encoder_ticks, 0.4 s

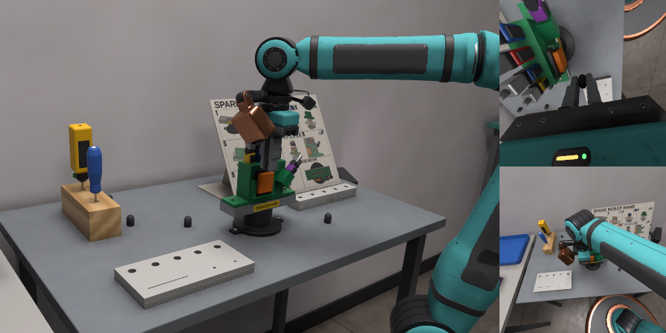R joints -45 -21 116 0 85 -52, 329 268 186, 0 0 -100, -99 -11 0, 14. Camera -465 864 474, 79 -54 -29, -55 -83 7
1538,1807,3367,2051,3016,1460,14

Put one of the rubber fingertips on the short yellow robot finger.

1607,1867,3230,2048,3095,1391,0
